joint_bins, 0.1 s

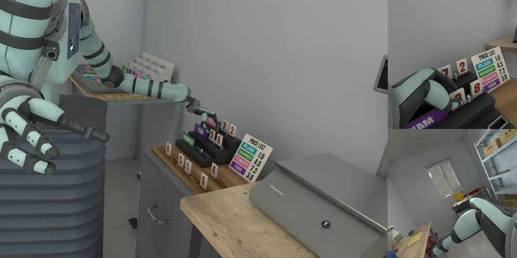R joints 141 81 125 144 114 134 33, 172 -596 1139, 87 -43 -23, -40 -90 16, 81, tips 13 -10 103, 18 89 104, 3 90 105. L joints 24 32 -16 72 60 -40 38, 581 274 836, 21 -52 -83, -96 -26 -8, 20, tips 13 -23 104, 17 -55 105, 3 -56 105. Torso joints 324. Base. Camera 216 -908 1276, 22 92 -34, 97 -19 11

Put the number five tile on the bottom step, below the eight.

128 128 128 128 128 128 128 255 128 128 128 128 128 128 128 128 128 122 128 131 145 120 118 143 65 128 128 128 128 128 128 128 128 128 128 128 128 128
